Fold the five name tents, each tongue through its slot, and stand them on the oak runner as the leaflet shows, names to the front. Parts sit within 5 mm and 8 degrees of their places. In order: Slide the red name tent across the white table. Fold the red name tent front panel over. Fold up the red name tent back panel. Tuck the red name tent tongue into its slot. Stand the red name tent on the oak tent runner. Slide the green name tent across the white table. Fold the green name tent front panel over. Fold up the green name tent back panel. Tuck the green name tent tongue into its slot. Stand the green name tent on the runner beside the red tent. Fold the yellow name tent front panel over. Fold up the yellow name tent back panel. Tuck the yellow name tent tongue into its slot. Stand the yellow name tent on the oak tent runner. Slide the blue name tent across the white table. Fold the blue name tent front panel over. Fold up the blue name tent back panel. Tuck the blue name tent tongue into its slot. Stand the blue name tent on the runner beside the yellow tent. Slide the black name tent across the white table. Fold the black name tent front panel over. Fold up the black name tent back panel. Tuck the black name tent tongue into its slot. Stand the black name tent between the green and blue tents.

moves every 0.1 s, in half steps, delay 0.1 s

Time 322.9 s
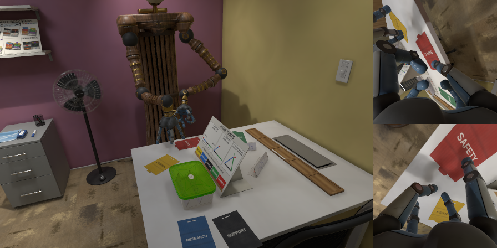C525 R465690592500600500532500405003t500515668i566504692m500538688r435503692e407630678 L490688640498569427451563561015t500500679i535500632m500466632r466500632e576611745

Rt500504498m500494500
Ri491500497m500494497r504500499
Rt500494504i490498488m500491487r507499489
Rt500481513i490496467m500494466r506498467
Rt500477515i504495450m500500450r497497447
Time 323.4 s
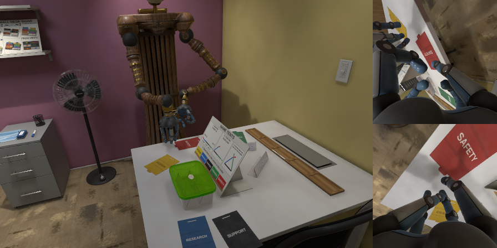C525 R465690592500600500532500405000t500524663i525504681m500528682r475503685e407630678 L490688640498569427451563561015t500500679i535500632m500466632r466500632e576611745

Ri512497459m500504455r488498455
Rm501504473r490499480
Rt500496502i507500494m500505493r494500497
Ri503500498m500503498r497500497
hold
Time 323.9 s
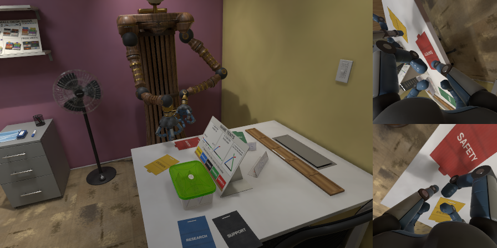C525 R465690592500600500532500405012t500501678i533500633m500532633r467500636e407630678 L490688640498569427451563561015t500500679i535500632m500466632r466500632e576611745

Le495508511
Le484520533
Le477526544
Le473528545
Le471528544
